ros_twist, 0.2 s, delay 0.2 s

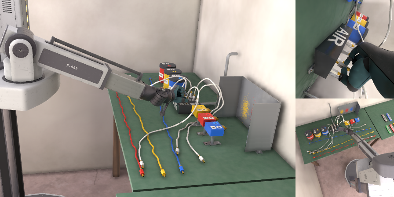R 718 416 873, 92 31 -24, -32 95 0, 0, tips 17 37 105, 19 57 103, 7 33 70, -8 29 64, -17 31 57. Base. Camera 678 -1195 1518, -10 92 -38, 99 13 5

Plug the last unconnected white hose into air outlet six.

twist: {linear: {x: 0.006, y: -0.009, z: -0.019}, angular: {x: 0.00, y: 0.00, z: 0.00}}
gripper: {position: 0.000}
thumb: {thumb_x: 0.000, thumb_y: 0.000, thumb_z: 0.000}
index: {index_x: 0.006, index_y: 0.000, index_z: -0.004}
middle: {middle_x: 0.000, middle_y: 0.000, middle_z: -0.006}
ring: {ring_x: 0.000, ring_y: 0.000, ring_z: 0.000}
little: {little_x: 0.000, little_y: 0.000, little_z: 0.000}
cmd_vel: {linear: {x: 0.000, y: 0.000}, angular: {z: 0.00}}
